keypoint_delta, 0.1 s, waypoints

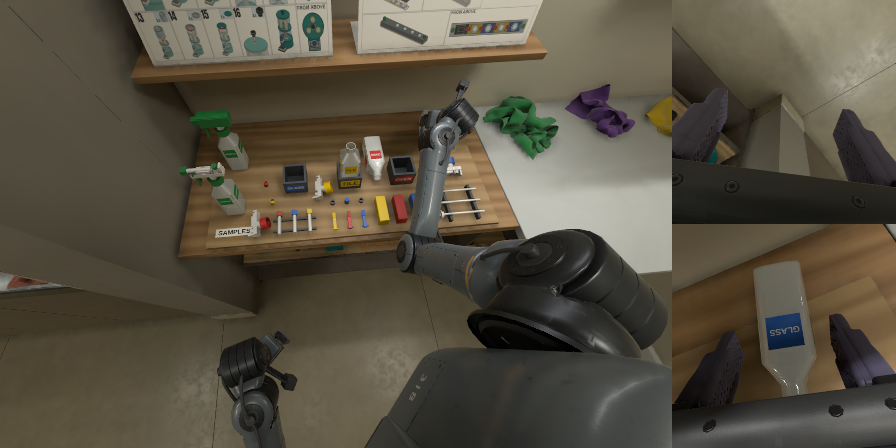R 326 586 645, 10 71 70, 99 0 -14, 77. L -173 738 -34, 0 100 0, -64 0 -77, 94. Base. Head -50 65. Camera 1536, 0 90 43, 100 0 0

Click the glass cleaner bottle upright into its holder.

R501531513500499500500499500 L500500499 B500500500 E501500
